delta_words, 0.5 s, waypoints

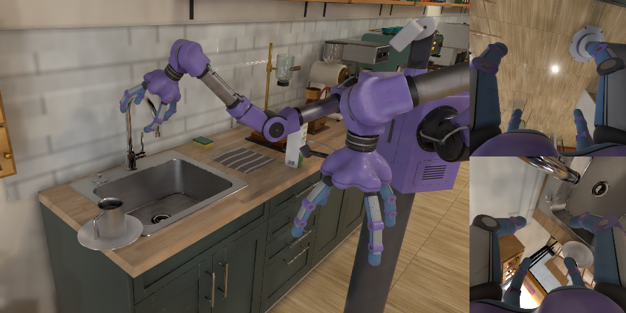R -298 398 1256, -58 80 15, 39 44 -81, 119, tips 0 -70 179, 70 0 179, 0 69 179, -70 0 179. L 258 445 688, 0 100 0, -24 0 97, 195, tips 0 110 179, 110 0 179, 0 -110 179, -110 0 179. Camera 904, 2 40 92, 100 -5 0

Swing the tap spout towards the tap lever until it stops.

R right 10 up 35 away 135 tipnear 1 cw 25 close 1t500500500i500500500m500500500r500500500 L right 0
